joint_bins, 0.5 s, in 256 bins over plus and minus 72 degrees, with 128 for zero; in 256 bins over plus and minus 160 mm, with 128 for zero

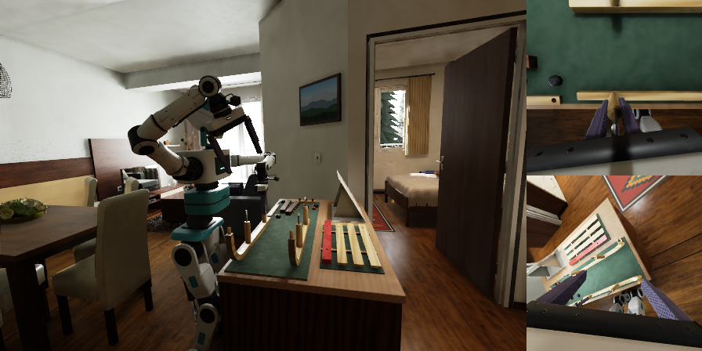R joints -6 115 33 79 -49 101 -129, 408 -435 445, 26 32 -91, -60 -69 -42, 128. L joints 89 32 -95 122 -94 85 -83, 340 89 102, 0 0 -100, 11 -99 0, 25. Torso joints 386. Base. Camera 666 -1231 504, -23 96 -14, 97 23 -5

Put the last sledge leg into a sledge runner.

128 128 128 128 128 128 128 255 128 128 128 128 128 128 128 88 128 128 128 128
